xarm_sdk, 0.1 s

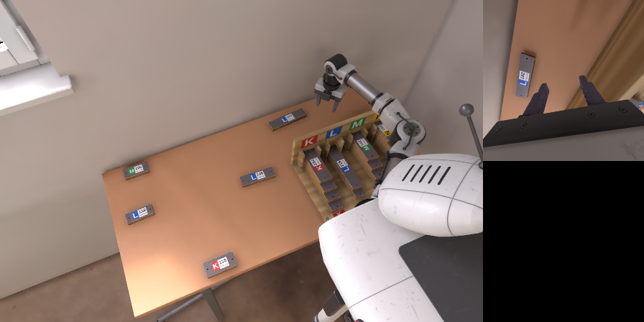R 821 -221 168, 0 0 -100, -79 -61 0, 60. Base. Camera 11 433 1322, 51 -17 -84, -38 -93 -5
arm.set_servo_cartesian([821.0, -220.6, 167.6, -179.9, -0.1, -52.2])
arm.set_gripper_position(464)
base.move(0.0, 0.0, 0.0)

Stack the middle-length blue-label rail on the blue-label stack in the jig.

arm.set_servo_cartesian([851.6, -186.2, 142.6, -179.8, -0.3, -61.2])
